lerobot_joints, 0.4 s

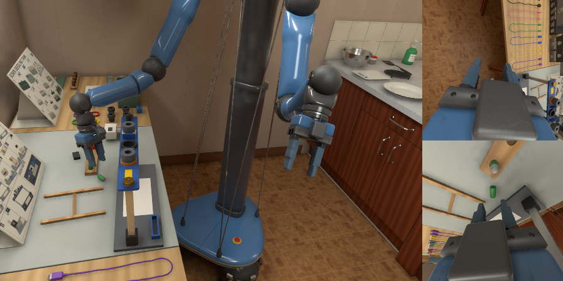R joints 15 25 59 13 -87 72, 568 -296 88, 2 23 -97, -100 -2 -2, 36. L joints 28 21 113 12 -101 10, 577 425 371, 57 7 -82, 45 -86 23, 51. Torso joints 820. Base. Camera 1248 516 813, -76 -38 -52, -49 87 8
{"right_j1.pos": 15.2, "right_j2.pos": 25.4, "right_j3.pos": 59.3, "right_j4.pos": 13.2, "right_j5.pos": -87.4, "right_j6.pos": 72.3, "right_grip.pos": 38, "left_j1.pos": 27.6, "left_j2.pos": 21.0, "left_j3.pos": 113.4, "left_j4.pos": 11.6, "left_j5.pos": -101.0, "left_j6.pos": 9.5, "left_grip.pos": 55, "t1.pos": 819.8, "forward.pos": 0.0, "left.pos": 0.0, "turn_left.pos": 0.0}

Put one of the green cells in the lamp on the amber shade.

{"right_j1.pos": 15.8, "right_j2.pos": 24.4, "right_j3.pos": 56.3, "right_j4.pos": 14.6, "right_j5.pos": -82.4, "right_j6.pos": 81.5, "right_grip.pos": 38, "left_j1.pos": 27.6, "left_j2.pos": 21.0, "left_j3.pos": 113.4, "left_j4.pos": 11.6, "left_j5.pos": -101.0, "left_j6.pos": 9.5, "left_grip.pos": 55, "t1.pos": 819.8, "forward.pos": 0.1, "left.pos": -0.1, "turn_left.pos": 0.0}
